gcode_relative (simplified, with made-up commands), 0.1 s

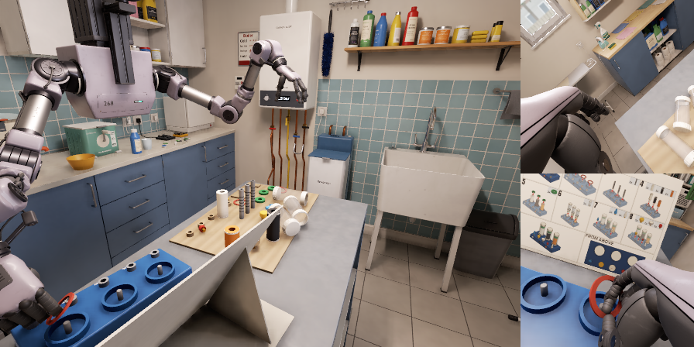R 622 -490 78, 3 32 -95, 99 -10 0, 0, tips 14 38 107, 21 52 110, 5 45 63, -12 43 55, -28 40 51. L 592 425 424, 0 0 -100, -100 0 0, 96, tips 15 12 123, 26 -105 124, 5 -106 125, -16 -106 122, -40 -102 103. Base. Camera 1157 -586 496, -54 77 -33, 82 58 1

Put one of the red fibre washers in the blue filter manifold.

T1 G91 G1 X0.0 Y0.0 Z0.0 A-0.3 B0.2 C0.1 S0.0
